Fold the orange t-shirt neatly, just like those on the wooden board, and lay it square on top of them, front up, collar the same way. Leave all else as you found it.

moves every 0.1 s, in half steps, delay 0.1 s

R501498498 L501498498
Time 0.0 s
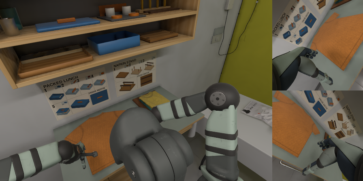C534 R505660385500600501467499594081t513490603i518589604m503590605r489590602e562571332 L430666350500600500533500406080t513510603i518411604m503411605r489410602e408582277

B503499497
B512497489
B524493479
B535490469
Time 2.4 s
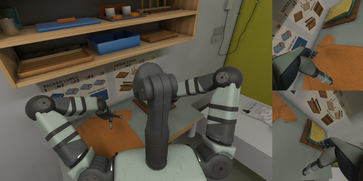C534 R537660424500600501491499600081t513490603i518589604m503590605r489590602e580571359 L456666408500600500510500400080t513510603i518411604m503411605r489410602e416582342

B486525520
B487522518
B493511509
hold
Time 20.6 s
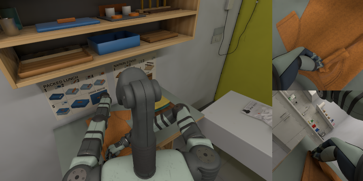C534 R455698365452582469429442459000t511535604i518539604m502543606r489538602e555638393 L428697442436570469439429465000t513466605i518456606m503461606r490461602e449638377

R498496495t503498499i500511502m501508499r500514501 L499494493t501502498i499494499m500487501r499487500
R498496495t502489500i500515500m500512499r499514500 L499494493t500511500i500487500m500485500r500485500
R499496497t504486500i502515500m501511499r501510500 L499494493t500514500i501490499m501486499r501490500
R499496497t503487501i501512499r501506499 L500494491t500513501i501492500m501492499r501494500
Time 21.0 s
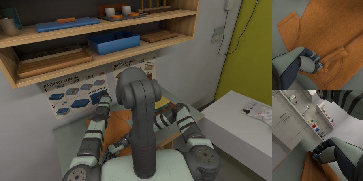C534 R454697365452582469429442459008t512530604i517550605m503552605r489551603e555638393 L428696442436570469439429465008t513470604i517448605m503449606r489448602e449637377

R499496497t501495500i500504500m500502500 L500494491t500505501i500498500m500497500
R501496498t500500501 L501494492m500500501
R504496502501500498500i500498501 L504496495501500498500t500499500i500501500
R509498504502500496500e513500501 L511496500502500495500m500501500
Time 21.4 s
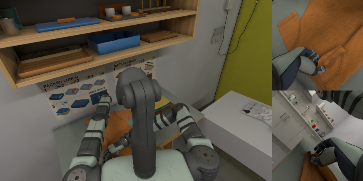C534 R454696365452582469429442459022t513522604i518557605m503556605r490556602e554637393 L428695442436571469439429465021t513478605i518444605m503444606r490445602e449636377

R516498507503500497500i500499500e517496501 L516496503505500493500t500499500
R521496511504500495500 L520494504506500492500
R525494513505500493500 L524492506507500490500e496488500
R523494512505500493500 L524494504507500490500e497478501
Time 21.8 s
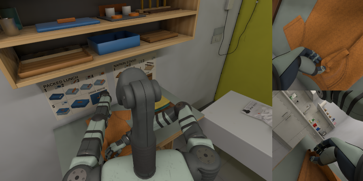C534 R458696367455584471427446458020t513523605i518555605m503556605r490556602e557635393 L432695444440575472435434463020t513477605i518444605m503444605r490445602e449637377

R521494511506500492500 L521492503507500488500
R518492508505500489500 L519492502507500488500
R516490509507500490500 L518488504507500488500
R514488508507500490500 L517484501507500488500
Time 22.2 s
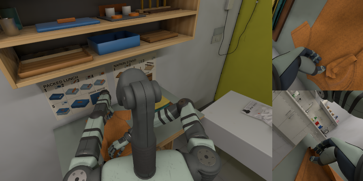C534 R463694370460588474424453456020t513523605i518555605m503556605r490556602e560630393 L437694446447581476429442460019t513477605i518444605m503444605r490445602e448631377

R513484506507500490500 L518480499509500489500
R513480506507500490500 L518476499509500489500
R513478506507500490500 L514474497507500488500
R510476502507500490500 L514474497507500490500
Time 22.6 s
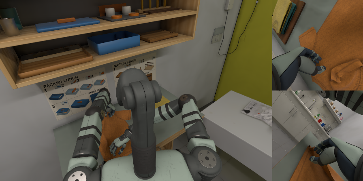C534 R466691372467592479420461454020t513523605i518555605m503556605r490556602e561622392 L441689448454587481425451456019t513477605i518444605m503444605r490445602e446623376

R508476501507500490500 L512472497507500490500
R505478502506500492500 L511474496507500490500
R503482499505498493500 L506478496505500493500
R501488498502498495500 L504484495502500495500
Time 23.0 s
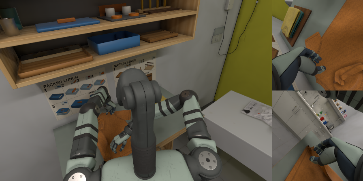C534 R468686373474595483418469452020t513523605i518555605m503556605r490556602e561615390 L444684448461591486421459454019t513477605i518444605m503444605r490445602e442616375

R500492500
L502498496
hold
R502500496
R502500496
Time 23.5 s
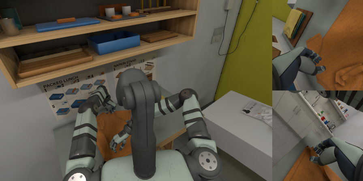C534 R467685373476596483418471452020t513523605i518555605m503556605r490556602e560612390 L444683448463592486420461454019t513477605i518444605m503444605r490445602e441614374

hold
L501498494
L500498491
hold
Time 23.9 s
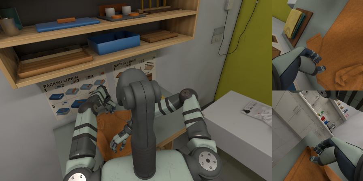C534 R468685373476596483418471452020t513523605i518555605m503556605r490556602e560613390 L444683448463592486420461454019t513477605i518444605m503444605r490445602e441614374

hold
hold
R495498496503500499500t500498499i500502500m500502500r500502500 L494498493501498498500t500502500i500498500m500498500r500497500
R488500493503500497500t500494499i500506500m500506500r500506500 L487498490504498495500t500506500i500494500m500494500r500494500
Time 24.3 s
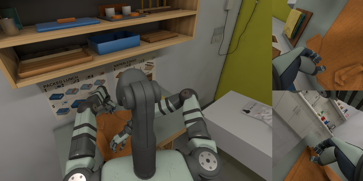C534 R468685373476596483418471452020t513523605i518555605m503556605r490556602e560613390 L444683447463592486420461454019t513477605i518444605m503444605r490445602e441613374

R477500488505500493500t500491499i500509500m500509500r500509500 L480498485508498491500t500509500i500491500m500491500r500491500
R471500485507500490500t500489500i500511500m500511500r500511500 L474500480509498489500t500511500i500489500m500489500r500489500
R470500483507500488500t500488500i500511500m500511500r500511500 L471502481510500487500t500512500i500489500m500489500r500489500
R470502485509500489500t500488500i500511500m500511500r500512500 L471504481511500485500t500512500i500489500m500489500r500488500
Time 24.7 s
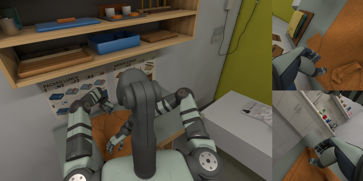C534 R463685371480597487416476451036t513516604i518564605m503564605r490564602e554610389 L440683445468594490419468451036t513485605i518436605m503436605r490436602e432609370

R471504485509500489500t500491500i500508500m500508500 L474504480511498485500t500512500i500489500m500489500r500488500
R476504485509502489500i500505500 L478504481511498485500t500512500i500489500m500488500r500488500
R480504487509502489500 L479506484512498483500t500509500i500491500
R481506488507500488500 L480508485512498483500e446518479
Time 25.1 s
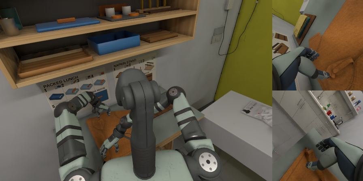C534 R457686368489599493414488450058t513504604i518575605m503575605r490575602e543606387 L434684442479598498416481448064t513499605i518422605m503422606r490421603e419607364

R485508489507500488500 L482510486511498485500e451522478
R489508491509500489500 L484512486510498487500
R492514492 L490516489508500491500
R494520493501500498500 L491520490505500493500
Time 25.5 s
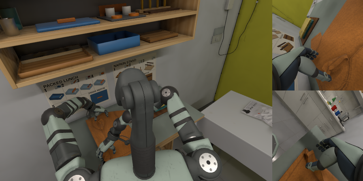C534 R453688367499600500414499450059t513503604i518575605m503575605r490576602e535604383 L430686439491599506416496446074t513504605i518417605m503418606r490417603e408610359

R497528497 L495532491
R499532497e488528508 L496538494
R500526496e492526508 L495532496
R499516497 L500522496
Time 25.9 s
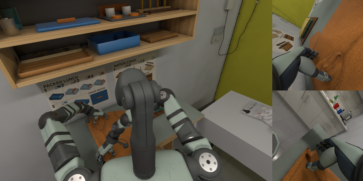C534 R452694366500600500414500450059t513503604i518575605m503575605r490576602e531608384 L428693438494599509416500446074t513504605i518417605m503418606r490417603e405614358

R501508498 L502510496
hold
hold
hold
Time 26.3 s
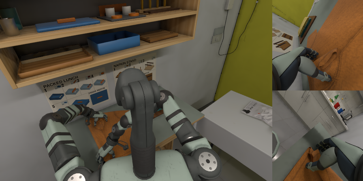C534 R452697366500600500414500450059t513503604i518575605m503575605r490576602e531610384 L428696438494599509416500446074t513504605i518417605m503418606r490417603e405616359

hold
hold
R504498500 L504498500
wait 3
R504498500 L504496500
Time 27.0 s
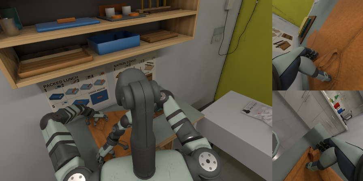C534 R452696366500600500414500450059t513503604i518575605m503575605r490576602e531609384 L428697438494599509416500446074t513504605i518417605m503418606r490417603e405616359

R508500501501498498500 L510496502501502498500
R515500505 L517498505
R518498508 L521498507
R522498510 L526498509
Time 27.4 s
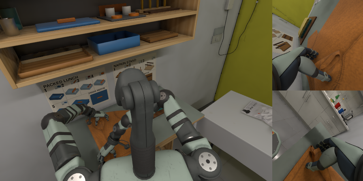C534 R454697367501600500414501449059t513503604i518575605m503575605r490576602e532609384 L430696439495599509415501447074t513504605i518417605m503418606r490417603e406617360

R526498511 L528498510
R526498511 L529498513
R526498511 L529498513
R525500513 L530498511
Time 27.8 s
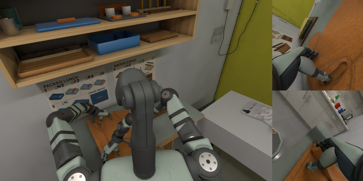C534 R459696370500600500414501449059t513503604i518575605m503575605r490576602e536608385 L436696442495600509415500447074t513504605i518417605m503418606r490417603e409617362

R523500512 L528498510
R523498512 L530498511502500501500
R525498513 L530498511504500502500
R527498514 L530498511505500504500
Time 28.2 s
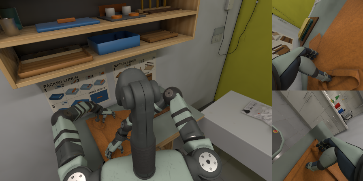C534 R464696373500600500414501449059t513503604i518575605m503575605r490576602e541607386 L442696445495599510415501447074t513504605i518417605m503418606r490417603e413618365

R525498513 L528498510
R526498511 L531496509504500502500
R524500510 L529498508505500502500
R521500511 L527498508
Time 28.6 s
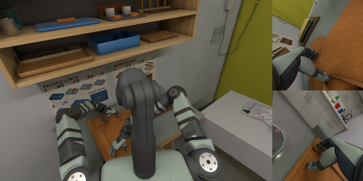C534 R469696376501600500414501449060t513503604i518575605m503575605r490576602e545606387 L449696448493599512416500447074t513504605i518417605m503418606r490417603e417618367

R519498511 L524498506504500502500
R515498506 L518498504
R509498504 L514498502502500501500
R506500501
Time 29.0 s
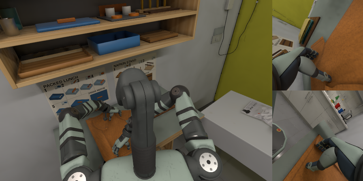C534 R473696378500600500414501449060t513503604i518575605m503575605r490576602e549606387 L453696450492599514415501447074t513504605i518417605m503418606r490417603e420618369

L503498499
hold
R501498498
Rt500504500i500498500m500498500r500498500 L501496498i500502500m500501500
R501494498t500507500i500494500m500495500r500495500 L497490497t500496500i500505500m500505500r500504500
R501488498t500510500i500491500m500491500r500491500 L495480496t500493500i500508500m500508500r500507500
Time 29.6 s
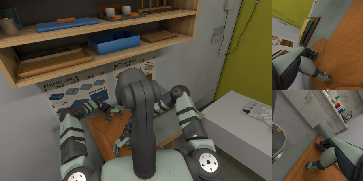C534 R473696379501600500414501449059t513504604i518575605m503575605r490576602e549606387 L454696450492599515416501446074t513504605i518417605m503418606r490417603e421618369

R499482497t500511500i500489500m500489500r500489500e506498501 L491470496t500490500i500510500m500510500r500510500
R498476495t500512500i500489500m500489500r500489500 L486466496t500491500i500511500m500511500r500511500
R496474494t500504500i500495500m500495500r500494500 L480470496504500502500t500491500i500511500m500511500r500511500
R494476493t501510498i500494499m500498499r500495500 L472478494506498501500t500491500i500511500m500512500r500511500
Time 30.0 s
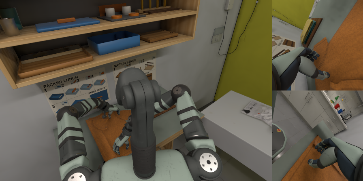C534 R473693378501600500414501449036t513516604i518564605m503564605r490564602e550604387 L451691450491599515416501446054t513495605i518428605m503428606r490427603e419614367

R491484492t500498500i500499500m500499500r500499500 L464486493508498501500t500492500i500511500m500511500r500511500e471502485
R487490490501500498500t500501500i500496500m500496500r500496500 L458494492511498500500t500492500i500505500m500506500r500505500
R484494486t499500501 L451496492513498501500t500491500i500505500m500504500r500506499
R481496483503502499500i500499500m501500500 L447494492513498501500t501491498i500507499m500505499
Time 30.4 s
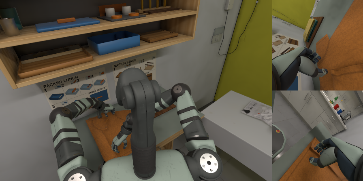C534 R470689377501600500414501449028t513519604i518559605m503561605r490560602e549602385 L443688449491597521416504445032t513485605i518441606m503441606r490439603e413613363

R480496480503502497500t501520495i500490497m500496499 L445494491513498501500t500499500i500502500m500502500r500502500
R477496477t500500501i500499500m500499500 L445496491513498501500t500499500r500501500
R475496478501502498500t501506499i500496500m500498500 L441498490513498501500t499500500
R475498478501502498500t500492502i500505502m500500501 L441498490513498501500m500499500
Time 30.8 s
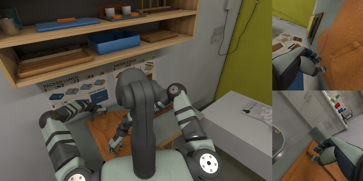C534 R465688373503600502414503450012t513530603i518552604m503557604r490558602e543601384 L431687448489595530417508445023t513480605i518444605m503444605r490442602e405613358

R475498478503500499500 L442498488513498501500
R475498478503500497500 L445496487513498501500
R476498481i500501500 L447496486513496501500
R478500481 L450498485513498501500
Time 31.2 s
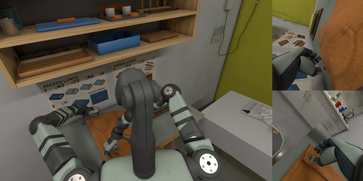C534 R459688368505600503413506450021t513523604i518557606m503557605r490558602e536600382 L417687446488591539418513444022t512478604i518443605m503443605r490442602e398614351

R481506483 L454506484509500500500
R482510486 L459512484
R485512489500502500500 L464516487
R490512489 L473518488
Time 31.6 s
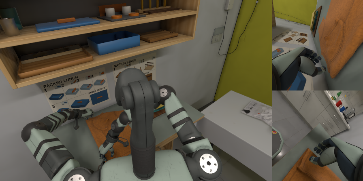C534 R454689365505600504413506451022t513522605i518557605m503557605r490558602e531601381 L406688443488589545419517444022t512478604i518443605m503443605r490442602e393617346

R493510490 L481516489
R496506494 L486510492
R499502497 L496504494
R501500498
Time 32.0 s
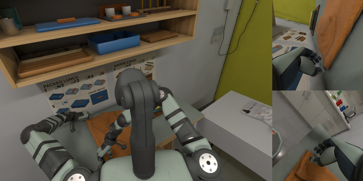C534 R452692363506600504413507451022t513522605i518557605m503557605r490558602e528603381 L401692442488589545419517444022t512478604i518443605m503443605r490442602e391620345

hold
hold
R500498496 L500498496
R495498491500498500500 L493498490502498501500 B502498498
R490498487 L486498483 B504495496
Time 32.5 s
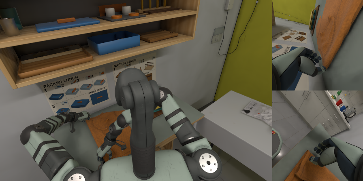C534 R451692363505600503413506451022t513522605i518557605m503557605r490558602e528603380 L400692441488589545419517444022t512478604i518443605m503443605r490442602e391620345

R488498484500498500500 L481498479500498500500 B505493495
R484500478500498500500 L476496474e484504476 B507491494
R479498473502496501500 L472498468499496502500e481506470 B508490493
R477498473 L469498467e483502473 B508489492
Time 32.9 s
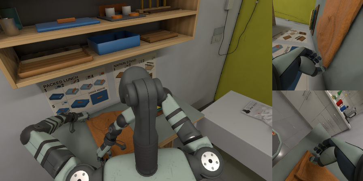C534 R451692363506600503413507451022t513522605i518557605m503557605r490558602e528604381 L400692441488588545419517444022t512478604i518443605m503443605r490442602e392620345

R477500473500498500500 L469496467500498500500 B508489492
R479498473500498500500 L471498466500498500500 B508490492
R482498477500496500500 L473498471500496500500 B508491493
R485500480 L478498475 B506492494
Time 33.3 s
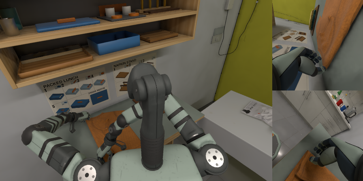C534 R452692363506600504413507451022t513522605i518557605m503557605r490558602e529604382 L401692441487588545419517444022t512478604i518443605m503443605r490442602e393619345

R488500484 L484498482 B504494496
R494498489 L492496488 B503497497
L499496493
hold
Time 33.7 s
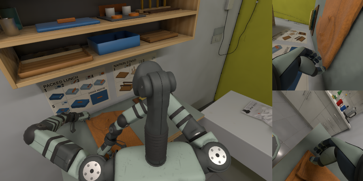C534 R452692363506600504413507451022t513522605i518557605m503557605r490558602e529605383 L401692442488588545418517445022t512478604i518443605m503443605r490442602e394619346

hold
hold
hold
R503502499 L503500499
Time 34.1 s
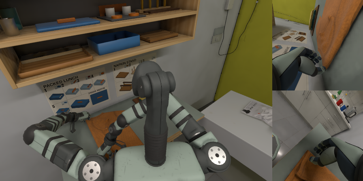C534 R452692363506600504413507451022t513522605i518557605m503557605r490558602e529605383 L401692442488588545418517445022t512478604i518443605m503443605r490442602e394619346

R501510498 L501508498
R501516498 L502514496
R501520498 L502516496
R503518499 L503516499
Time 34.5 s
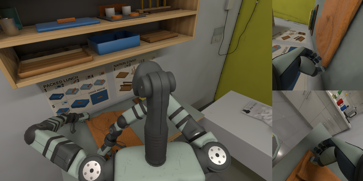C534 R452694363506600504413507451022t513522605i518557605m503557605r490558602e528606383 L401694442488588545418517445022t512478604i518443605m503443605r490442602e394620347

R503514499 L503512499
R503512497 L503508499
R502510496 L503506499
R502506496 L503504499
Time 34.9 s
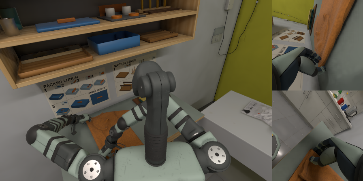C534 R452698364506600504413507451022t513522605i518557605m503557605r490558602e527609383 L401697442488588545418517445022t512478604i518443605m503443605r490442602e395622348

R503504499t500499500 L500502500
R503506499 L500502500
R503506499
hold
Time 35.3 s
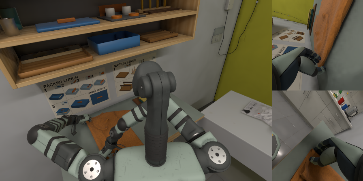C534 R452699363506600504413507451023t513522604i518557605m503557605r490558602e527609383 L401698442488588545418517445022t512478604i518443605m503443605r490442602e395623349

L500504500t501501501
hold
Ri500501500
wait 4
Rt500502500i500498500m500497500r500498500 L503504499t500498500i500503500m500503500r500502500
R506506501t500505500i500495500m500495500r500495500 L504502500t500495500i500506500m500505500r500505500
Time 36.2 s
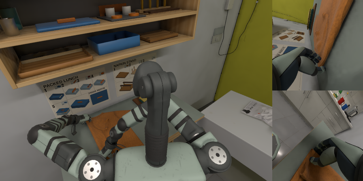C534 R452699363506600504413507451023t512522604i518557605m503557605r490557602e527609383 L401698442487588545418517445022t513478605i518443605m503443605r490442602e395623349

R508504501m500495500 L504502502m500505500
R507504503i500495500m500495500r500495500 L505502502t501494500i500506500m500506500r500505500
R507502503t500505500i500495500m500495500r500495500 L506500501t501494500i500507500m500506500r500505500
R508502501i500495500m500494500r500495500 L506500501t501494500i500506500m500506500r500505500
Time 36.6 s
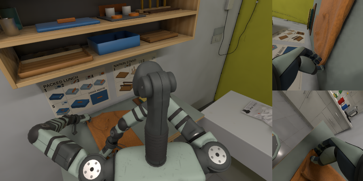C534 R452699364506600504413507451014t513525604i518552606m503552606r490552602e527609384 L402698443488588545418517445011t512473605i518449606m503449606r490448602e395623349

R508504501t500504500i500494500m500494500r500495500 L505500502t500494500i500507500m500506500r500505500
R507504503t500505500i500493500m500494500r500495500 Lt500494500i500508499m500506500r500505500
R507504503t501505500i500493500m500494500r500495500 L504502502t500493499i500508498m500506499r500505500
Rt500505500i500493499m500494499r500495500 Lt501492499i500508497m500507499r500505500
